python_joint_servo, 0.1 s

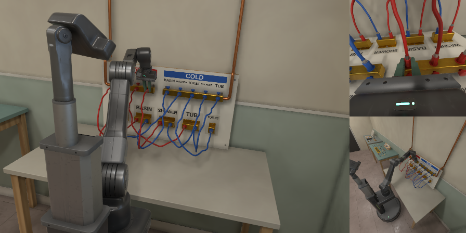R joints -15 46 31 -5 84 15, 763 104 1139, 33 1 -94, 0 100 1, 16. Torso joints 397. Base. Camera -701 -380 1531, 92 19 -34, 23 -97 6
arm.servo_j([-0.262, 0.800, 0.545, -0.079, 1.468, 0.255])
arm.gripper.move(0.016)
torso.move(0.397)
base.move(0.000, 0.000, 0.000)

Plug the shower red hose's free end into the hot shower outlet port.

arm.servo_j([-0.258, 0.824, 0.514, -0.083, 1.456, 0.253])
arm.gripper.move(0.000)
